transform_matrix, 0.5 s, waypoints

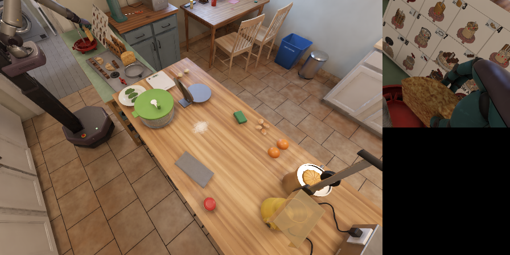R 569 260 1045, -11 29 -95, 95 32 -1, 43, tips 16 18 124, 24 79 126, 6 74 125, -10 43 56, -22 42 50. Base. Camera 366 -1673 1852, 32 42 -85, 78 -62 -2
matrix: -0.301 0.948 -0.106 0.569 0.902 0.319 0.291 0.260 0.309 -0.008 -0.951 1.045; gripper: 0.043; thumb: 0.016 0.018 0.124; index: 0.024 0.079 0.126; middle: 0.006 0.074 0.125; ring: -0.010 0.043 0.056; little: -0.022 0.042 0.050
base: 0.000 0.000 0.000

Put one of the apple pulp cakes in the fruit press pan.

matrix: -0.266 0.960 -0.082 0.548 0.914 0.279 0.295 0.292 0.306 0.003 -0.952 1.043; gripper: 0.029; thumb: 0.018 0.035 0.121; index: 0.023 0.070 0.124; middle: 0.006 0.066 0.123; ring: -0.010 0.044 0.056
